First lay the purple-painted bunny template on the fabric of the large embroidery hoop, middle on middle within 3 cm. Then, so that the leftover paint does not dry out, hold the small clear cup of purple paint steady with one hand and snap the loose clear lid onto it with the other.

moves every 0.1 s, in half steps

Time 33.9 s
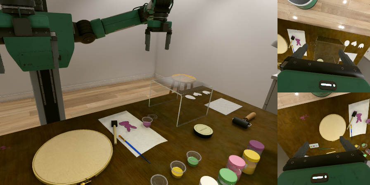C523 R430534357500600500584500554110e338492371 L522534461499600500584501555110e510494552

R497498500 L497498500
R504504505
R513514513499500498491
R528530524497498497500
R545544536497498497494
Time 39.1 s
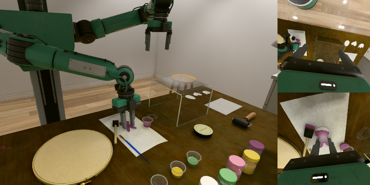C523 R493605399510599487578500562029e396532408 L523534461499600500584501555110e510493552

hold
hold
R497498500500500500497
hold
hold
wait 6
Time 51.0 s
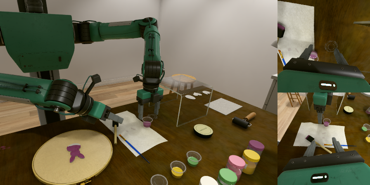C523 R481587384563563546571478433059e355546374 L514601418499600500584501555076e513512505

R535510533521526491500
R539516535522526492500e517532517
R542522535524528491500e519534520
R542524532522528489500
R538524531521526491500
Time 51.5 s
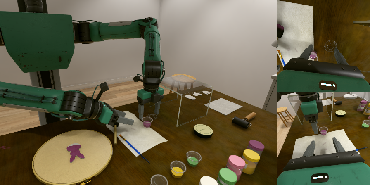C523 R494592394580546538547491412062e358554378 L515601418500600500584500555076e513512505

R534522529519524492500
R525516521515518493500
R514510514510512497500
R505502506504506499500
hold
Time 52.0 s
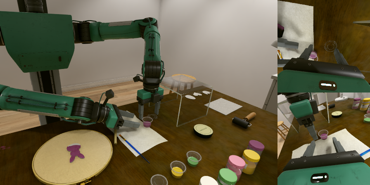C523 R501597399587537531533500406062e361560382 L515601418500600500584500555076e513512504

hold
hold
hold
L496496501
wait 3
R509504505 L503504510
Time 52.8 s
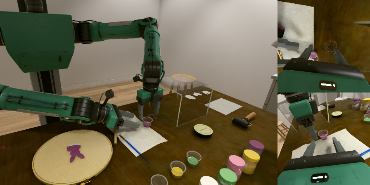C523 R501597399587538531533500406062e361560382 L514601418500600500584500555076e513512504

R522512511500500500497 L511510520500500500489
R530516517 L518512524
R533516515500502500497 L518510522500500500491
R531512513499502498497 L510510512
R527508511500500497497 L504512505
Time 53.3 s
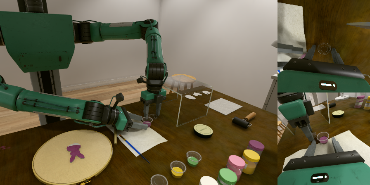C523 R510602402588537530533500406055e369564390 L519605423500600500584500555057e514514509

R518508509502500499497
R507508505500500500497
R501506502498500501497
R498500501500502500497
R498500501500502500497
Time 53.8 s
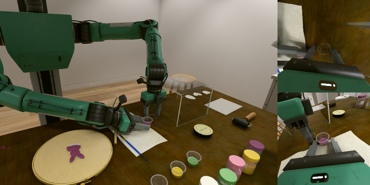C523 R512603403588537530532500405049e373566394 L519605423499600500584500555057e514514509

R497500500500500500500
hold
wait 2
R497498503 L498498501
R498496501 L498496501
hold
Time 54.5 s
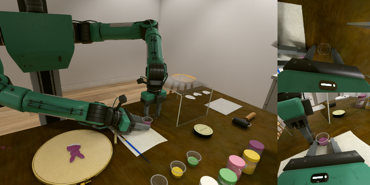C523 R512603403588537530532500405047e373566394 L519605423499600500584500555057e514514509

hold
R496496501500500500497 L497496500499500498497
L497496500499500498496
hold
R497496503500500500497 L497498500500500500497
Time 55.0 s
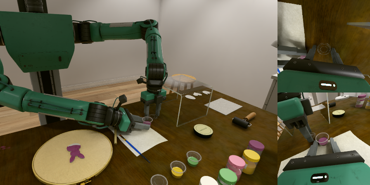C523 R512603403588537530532500405044e372566394 L519605423500600500584500555053e514514509

hold
R497498500500500500497 L497498500500500500497
hold
hold
hold
hold
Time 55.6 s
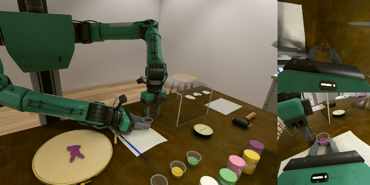C523 R512603403588537530532500405039e373566394 L519605423500600500584500555048e514514509

R497498503500500500497 L486490496500500500490
R497498503500500500496 L475480489
R497498500500500500508 L469462484
L469448481500502500500e492474481
L476444473500508500500
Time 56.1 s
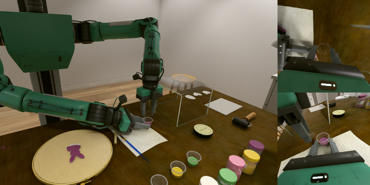C523 R512603403588537530533500405038e373566394 L513598419500600500584500554048e513510507

L484450462502516499500
L495468453502522499500
L499488449500528500500
L500502459500524500500
L500510472500516500500
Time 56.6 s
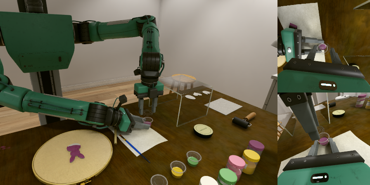C523 R512603403588537530532500405038e373566394 L512592407500600500593500536048e510509496

L499518486
L498522494499502498500
L499514498
hold
hold
hold
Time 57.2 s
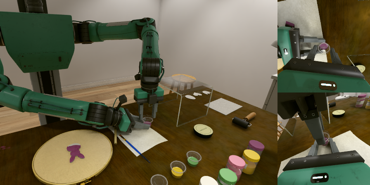C523 R512603403588537530532500405038e373566394 L512596405500600500594500533048e509512494

Re506498513 L500502500e498500491
L502508499e497502487
L499510498
L497510500
L498502501
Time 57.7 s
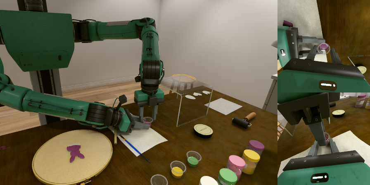C523 R512603403588537530532500405038e373565394 L512598405500600500594500533048e509512493

R497496503 L498500501
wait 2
L498504501
L498510501
L498514501
L498518501
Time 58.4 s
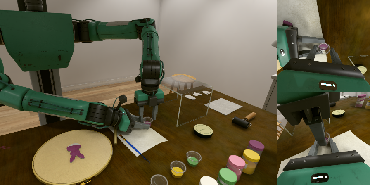C523 R512603403588537530532500405038e373565394 L512598405500600500594500533048e509513493

L498524501
L498526501
L498526501
hold
hold
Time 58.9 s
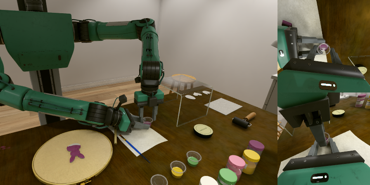C523 R512603403588537530532500405038e373565395 L512599405500600500594500533048e509513492

hold
L498516501
L498508501
L498502501
R497496503499498498518 L498498501
L498496501
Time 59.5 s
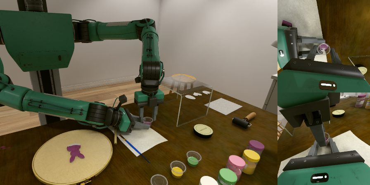C523 R512603403588537530533500405046e373565394 L512599405500600500594500533048e509513493

R497496500500500500500
hold
L496496501
L496490501
L498486501
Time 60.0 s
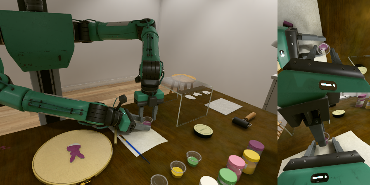C523 R512603403588537530533500406056e373565394 L512598405500600500594500533048e509513493

L498484501
R497498503 L497486500
L497490500
hold
hold
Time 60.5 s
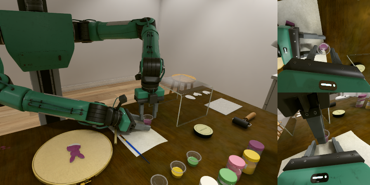C523 R512603403588537530533500405056e373565394 L512595405500600500594500533048e509512493

hold
L497504503
L497510503
L498512501
L497510500
L497504500
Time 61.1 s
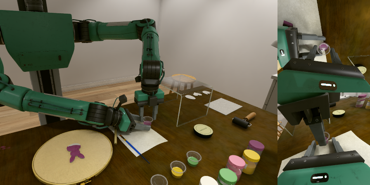C523 R512603403588537530533500405056e373565394 L512598405500600500594500533048e509513493

R496496501 L497498500500500500515
R487490497
R476482493500500500504 L498496501
R461470488 L498484501e497492497
R449460485500500500503 L498468501e497484497
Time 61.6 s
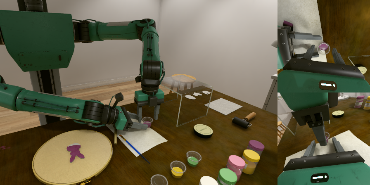C523 R507600401588537530532500405060e368563389 L512597405500600500594500533063e509512493

R444456482 L496448501e497476500
R448460484 L496432501
R460470489 L497424500
R474480493 L498426501
R485488497 L498444501
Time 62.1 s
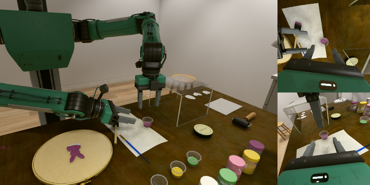C523 R496592397588537530532500405063e356555378 L512582405500600500594500533063e509505496

R494494499 L498464501
L498482501
hold
hold
hold
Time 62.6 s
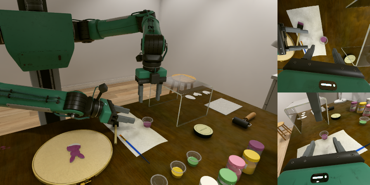C523 R495591397588537530532500405063e356554378 L512575405500600500595500533063e509503496

hold
hold
hold
hold
hold
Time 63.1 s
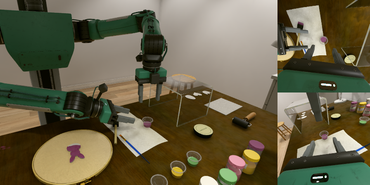C523 R495591397588537530533500405063e356554378 L512575405500600500595500533063e509503496

done
